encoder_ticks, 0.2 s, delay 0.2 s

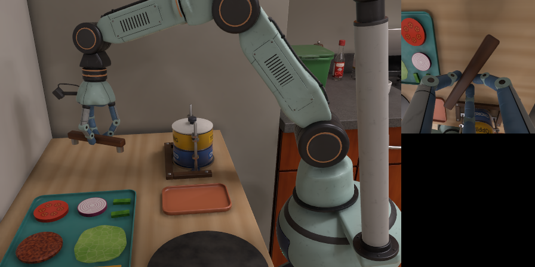R joints 6 18 79 8 70 103, 528 -24 108, 4 11 -99, -35 -93 -11, 20, tips 0 -22 147, 11 11 144, -11 11 143. Torso joints 175. Base. Camera 230 860 510, 3 -91 -40, -100 -3 -1
2113,2258,2943,2137,2847,3214,20,0,-22,147,11,11,144,-11,11,143,175,0,0,2048

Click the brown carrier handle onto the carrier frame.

2169,2065,3147,2133,2814,3446,5,0,-9,141,6,4,140,-7,4,140,175,0,0,2048
